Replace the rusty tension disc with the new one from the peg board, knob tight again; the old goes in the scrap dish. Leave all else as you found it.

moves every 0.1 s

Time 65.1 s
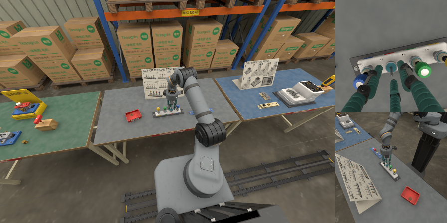C553 R510700412500600500425500434038e525588370

R505465500500500500495
R514472500
R528484501
R542495502
R551502502
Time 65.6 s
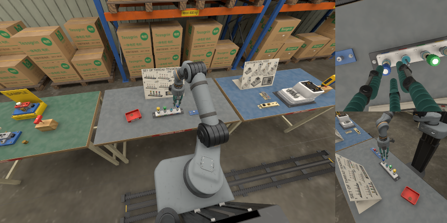C553 R524688413500600501425500434033e534579367

R554505502
R554506502
R553507502
R553507502e536509500
R553506502
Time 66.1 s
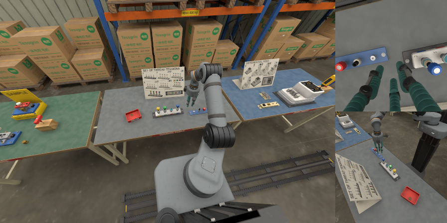C553 R553691414500600500425500434033e553581367

R553509501
R551514502
R544522502
R532529502
R518530501
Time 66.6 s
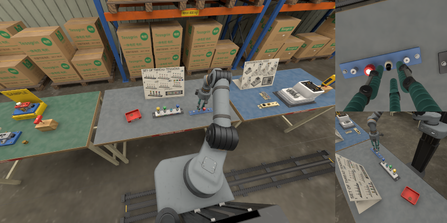C553 R576702415499600500425499434033e569591369

R506526500
R500519501
R499513501
R500509500
R500506500
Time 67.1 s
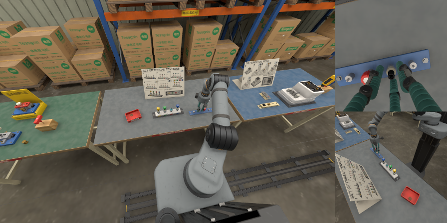C553 R576711415500600500425500434033e570598371

R500503500
hold
hold
R500501500500500500493
R500501500500500500481
hold
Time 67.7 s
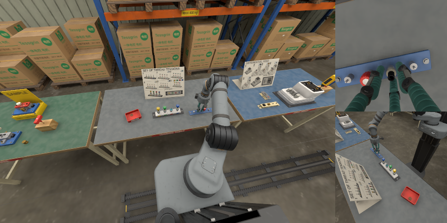C553 R576712415500600500425500434027e570599371

hold
R500500500
R500499500
R500491500
R499481500
